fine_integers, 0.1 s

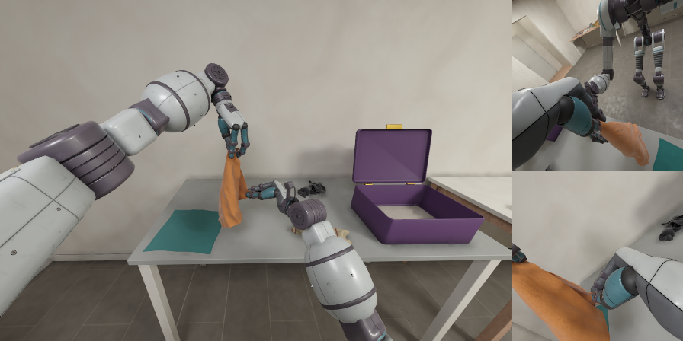R 864 20 1015, 30 92 -25, 95 -31 0, 0, tips 20 48 153, 29 61 154, 6 59 154. L 840 76 1188, 1 0 -100, 69 72 0, 0, tips 18 -50 153, 33 -59 154, 5 -63 155. Base. Head 0 24. Camera 239 0 1389, 91 0 -41, 0 -100 0
86434,2000,101477,-16552,-12012,-12796,0,1963,4753,15322,2915,6079,15427,578,5931,15415,83986,7635,118801,11704,29092,-2,0,1790,-4973,15339,3253,-5876,15376,485,-6313,15545,0,0,0,0,4204

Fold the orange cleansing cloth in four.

86415,1034,101798,-16831,-12379,-12477,0,2458,7417,14262,2901,4310,14649,679,5257,15069,83986,7685,118651,11712,29087,-2,52,2488,-7786,14243,2816,-4336,14643,647,-5243,14979,-2,1,2,-5,4210
